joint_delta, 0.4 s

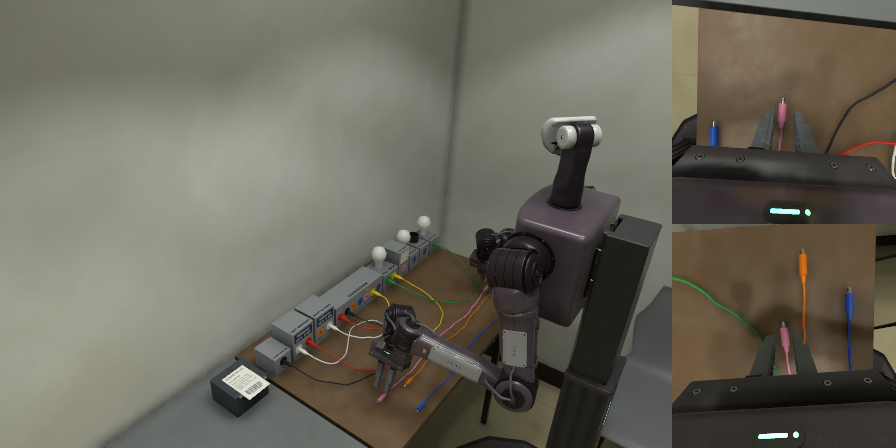R joints -17 7 16 118 -47 -101 120, 347 -356 52, 1 -34 -94, -100 -4 0, 22. L joints -16 4 13 118 -52 -105 130, 342 323 53, 0 34 -94, 100 1 0, 22. Torso joints 752. Base. Camera -244 1229 1132, 56 -68 -47, -77 -64 -1

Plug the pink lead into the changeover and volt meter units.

R482569451452507569553496 L491568451444509561574495
